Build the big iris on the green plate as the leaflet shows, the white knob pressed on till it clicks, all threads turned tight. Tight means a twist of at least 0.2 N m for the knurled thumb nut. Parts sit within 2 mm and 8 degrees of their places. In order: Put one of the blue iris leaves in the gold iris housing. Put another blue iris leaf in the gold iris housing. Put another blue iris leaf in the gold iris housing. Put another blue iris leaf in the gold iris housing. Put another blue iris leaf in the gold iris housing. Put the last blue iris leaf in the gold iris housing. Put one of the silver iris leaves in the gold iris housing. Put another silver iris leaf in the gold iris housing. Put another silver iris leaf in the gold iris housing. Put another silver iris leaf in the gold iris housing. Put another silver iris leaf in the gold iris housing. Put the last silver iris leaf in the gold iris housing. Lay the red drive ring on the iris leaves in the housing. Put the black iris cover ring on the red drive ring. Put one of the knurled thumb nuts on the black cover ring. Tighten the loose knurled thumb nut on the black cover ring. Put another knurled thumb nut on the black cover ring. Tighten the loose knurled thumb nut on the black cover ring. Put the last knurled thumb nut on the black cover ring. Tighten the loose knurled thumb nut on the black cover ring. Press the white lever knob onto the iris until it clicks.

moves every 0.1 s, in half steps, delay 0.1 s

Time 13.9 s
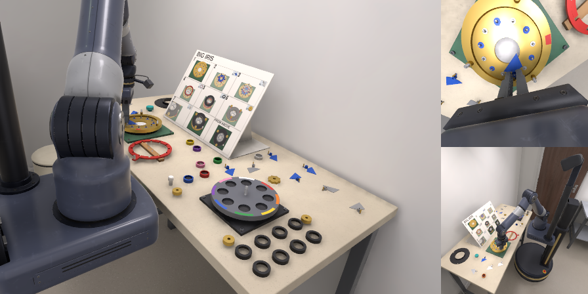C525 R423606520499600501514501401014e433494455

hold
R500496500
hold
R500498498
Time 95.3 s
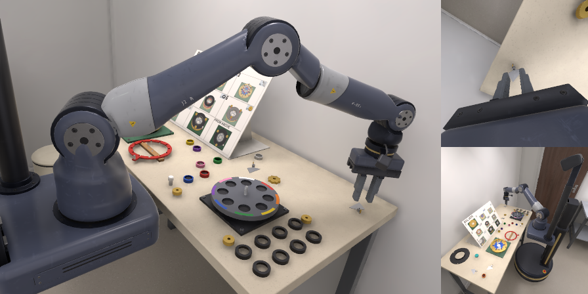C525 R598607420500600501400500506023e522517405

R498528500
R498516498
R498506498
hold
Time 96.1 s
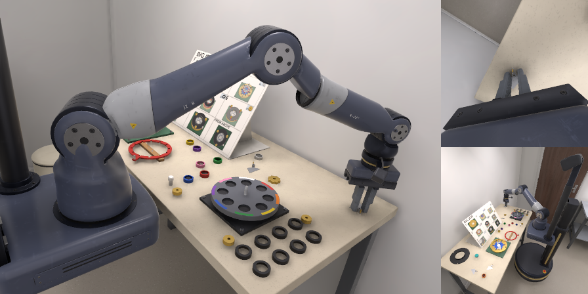C525 R598613420500600501400500506009e523519405

hold
hold
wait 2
R500484498
R498466498
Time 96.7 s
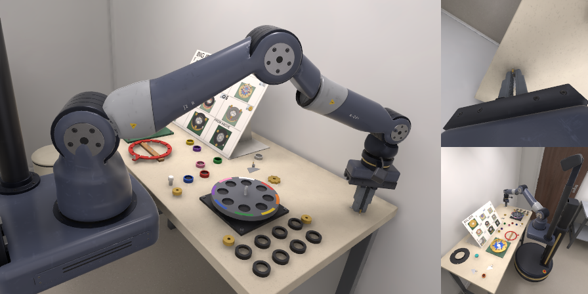C525 R598611420500600501400500506008e522519405

R493444504500496500500
R484430510500490500500
R464434524500476500500
R443448541500462500500
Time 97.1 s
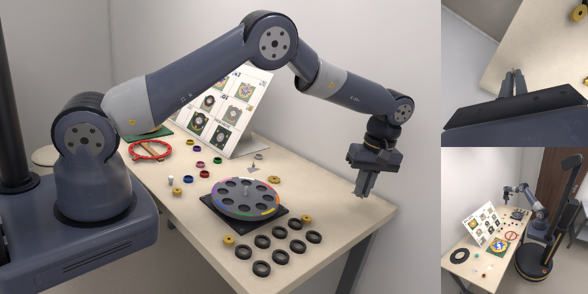C525 R594598422500600501400500497008e517509406

R422468555500450500500
R405486565500440500500
R398496571500434500500
R397498571500432500500
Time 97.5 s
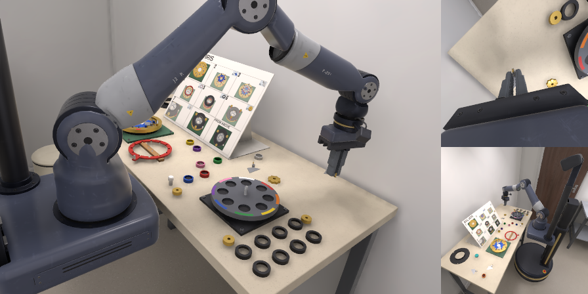C525 R575595436501600500411501454008e505496412

R397498571500432502500
R398498571500434502500
R399498573500434502500
R399498573500432500500
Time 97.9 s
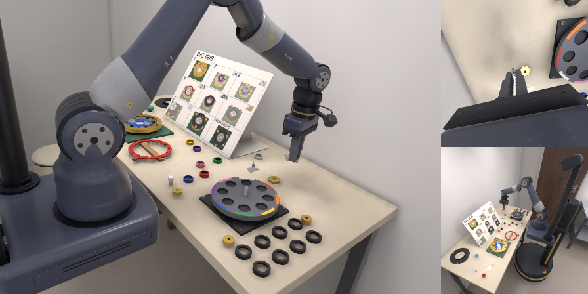C525 R552594452500600500445500416008e492487418

R398498571500432500500
R398498569500434502500
R398498571502434502500
R400498570502434502500
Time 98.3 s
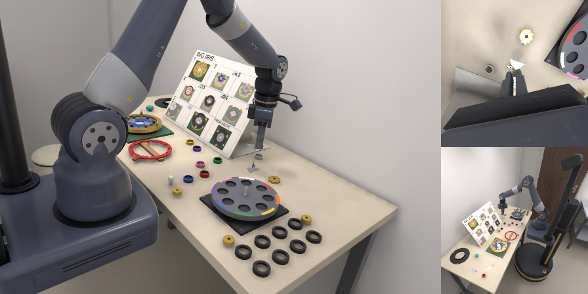C525 R530594468501600500494500400008e480483425

R400498570500432502500
R399498573500434500500
R400498570500440500500
R400498570500444502500
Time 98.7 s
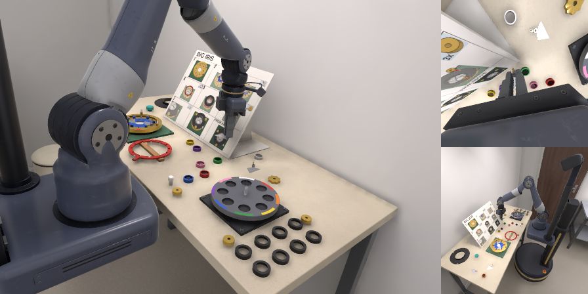C525 R507594484501600500543499410008e470481431

R400500570500458502500
R400500570500472502500
R400498570500486502500
R400498570
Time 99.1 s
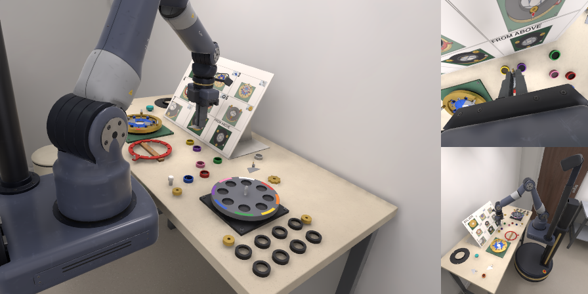C525 R485594500500600499563499422008e461483439

R400498570502500500500
R399498573
R398500571
R402500568
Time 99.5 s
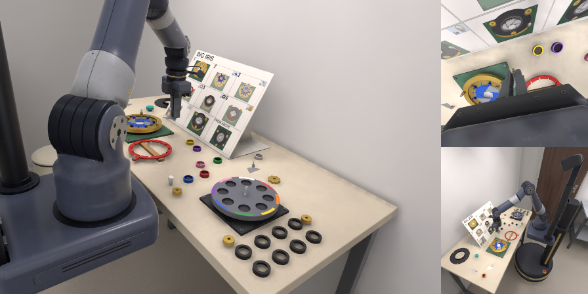C525 R462594516501600500563499423008e451487448

R411504564
R425512553
R448522536
R470528521
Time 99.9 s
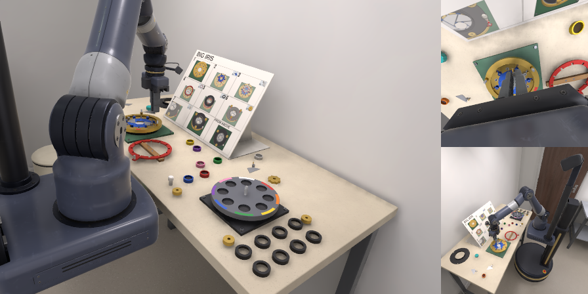C525 R446597527501600500563499422008e444494456

R486524509
R496516501
R502508498
hold
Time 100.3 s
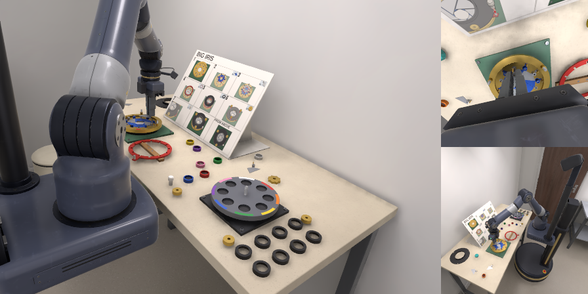C525 R444602529500600500563500423008e443496458

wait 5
R502498498
R503498497
hold
hold
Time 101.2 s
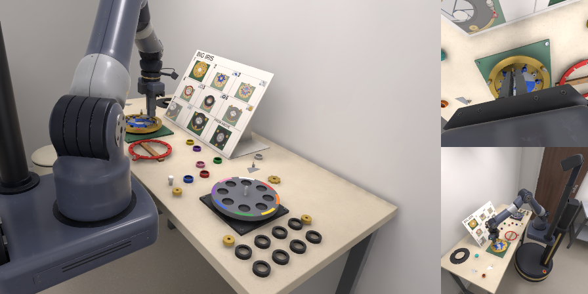C525 R444602529500600500563500422008e443496458

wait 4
R500504500
R500508502500502502500
R500510500
R502512498
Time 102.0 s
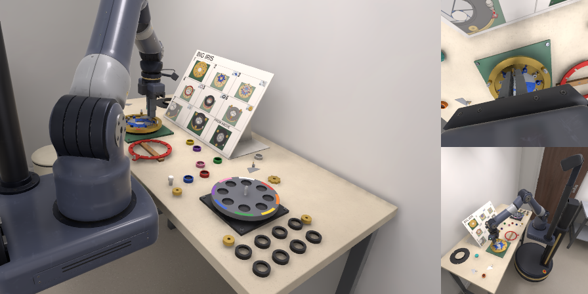C525 R444603529499600500563500422008e444497459

R500512498
R500510498
R500506498
R500504498
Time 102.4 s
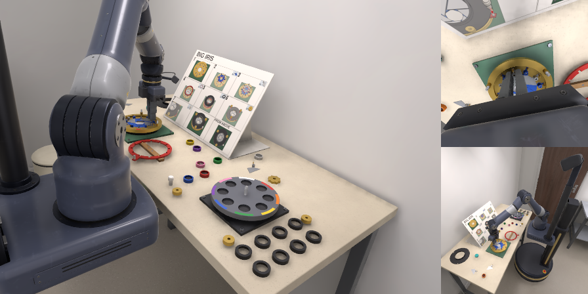C525 R444605529499600500562500422008e444498460

hold
hold
R500500498500500500510
R500500498500500500506
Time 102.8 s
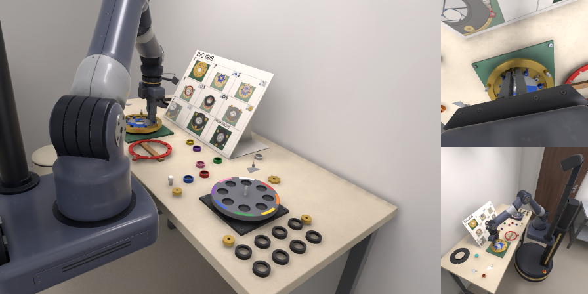C525 R444606529500600500562500422013e444498460

hold
hold
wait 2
R502494498
R502488498
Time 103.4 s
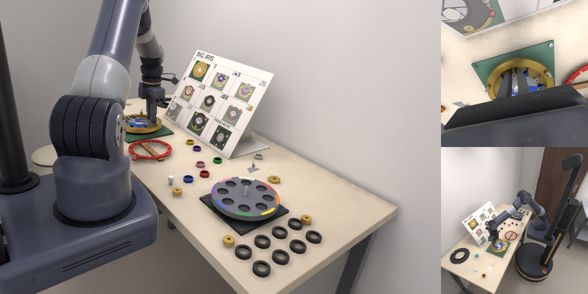C525 R444606529499600500562500422014e444498460

R502476498
R503464495500494500503
R511458485500482500500
R522458477500470500506
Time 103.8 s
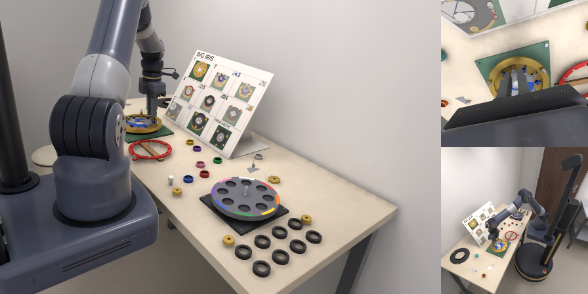C525 R446599528500600500567500426017e444495457

R530470469500458500500
R534484466500454500500
R528492469500462500500
R518496480500474500500
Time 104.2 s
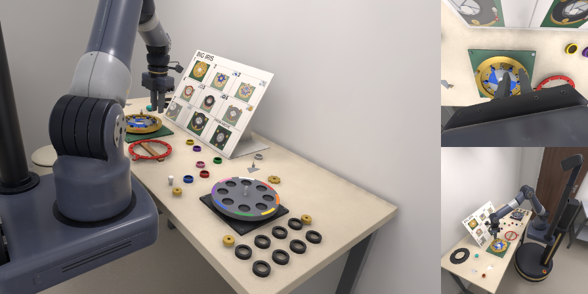C525 R452595522500600500586500450021e447489451

R510498490
R503500495
R500500498500500498500
hold
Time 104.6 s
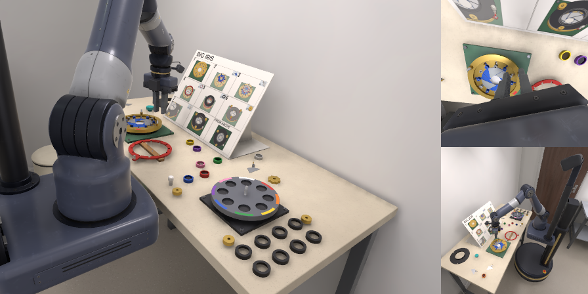C525 R453595521500600500589500454021e447489451

R500498498500500500500
hold
B500506500
B500516500
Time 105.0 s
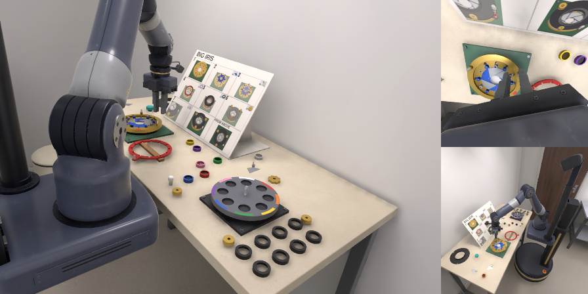C525 R453595521500600500589500455021e447489451

B500527500
B499538500
B499547499
B500554499
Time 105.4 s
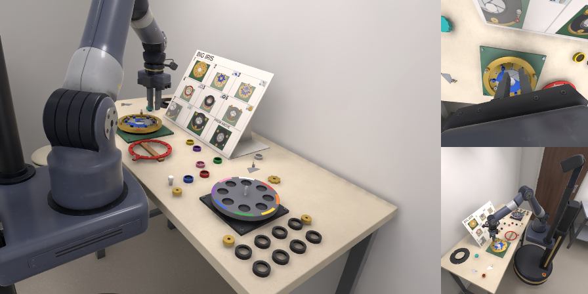C525 R443595533500600500589500454021e437489464

B500559500
B499563500
B499565499
B500565499
